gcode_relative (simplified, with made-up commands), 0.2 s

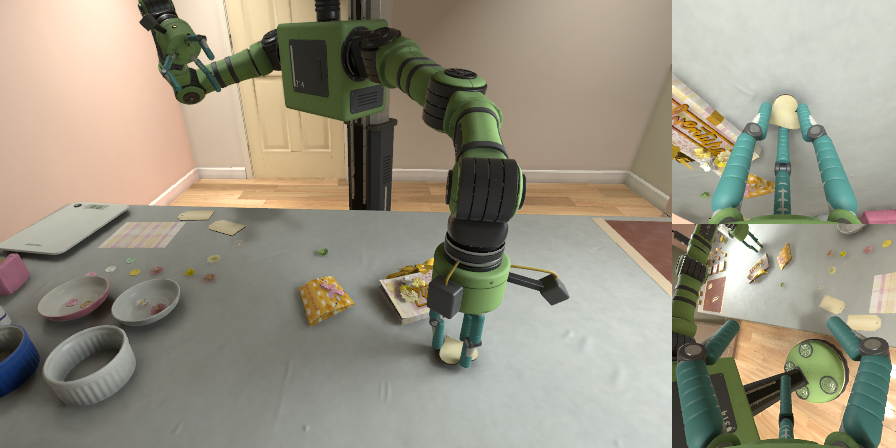R 407 -19 301, -1 78 -63, 96 -17 -23, 102. L 417 660 21, 0 0 -100, 48 88 0, 34. Camera 753 814 412, -56 -66 -50, -74 67 -4

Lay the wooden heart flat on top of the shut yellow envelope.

T1 G91 G1 X0.0 Y0.0 Z0.0 A0.0 B0.0 C0.0 S102.0
T2 G91 G1 X9.8 Y-38.1 Z15.9 A0.2 B0.0 C-4.2 S26.5
